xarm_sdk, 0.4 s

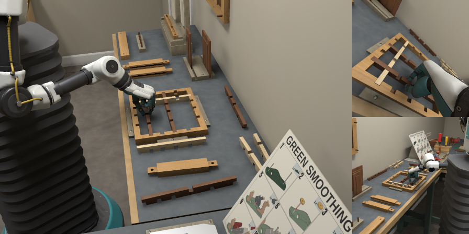R 313 -336 23, 1 -6 -100, 87 -50 4, 0, tips 15 36 124, 16 57 125, 7 45 63, -10 43 56, -21 39 53. Base. Camera -342 -1369 797, 50 67 -55, 77 -63 -5
arm.set_servo_cartesian([313.2, -335.9, 22.9, 177.9, 2.9, 60.2])
arm.set_gripper_position(4)
arm.move_thumb(15.2, 35.7, 124.1)
arm.move_index(15.9, 57.5, 125.1)
arm.move_middle(6.8, 44.8, 63.0)
arm.move_ring(-9.7, 43.1, 55.8)
arm.move_little(-20.6, 39.2, 52.5)
base.move(0.0, 0.0, 0.0)

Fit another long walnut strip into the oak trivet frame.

arm.set_servo_cartesian([313.0, -336.3, 20.0, 178.1, 3.0, 60.2])
arm.set_gripper_position(47)
arm.move_thumb(15.4, 31.7, 124.2)
arm.move_index(15.8, 60.9, 125.2)
arm.move_middle(6.8, 44.8, 62.8)
arm.move_ring(-10.0, 42.6, 55.9)
arm.move_little(-20.6, 39.2, 53.5)
